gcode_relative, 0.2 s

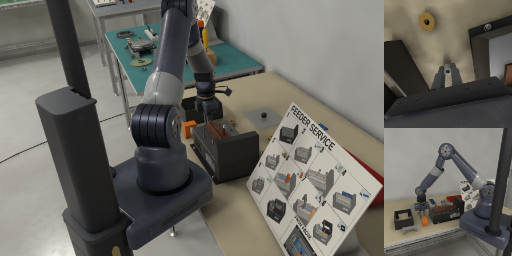R 463 251 875, 0 0 -100, -39 -92 0, 17. Base. Camera -449 -792 1629, 54 69 -48, 75 -66 -10

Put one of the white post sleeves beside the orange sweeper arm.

G91 G1 X0.0 Y0.4 Z-6.4 A0.0 B0.0 C0.0 S0.1
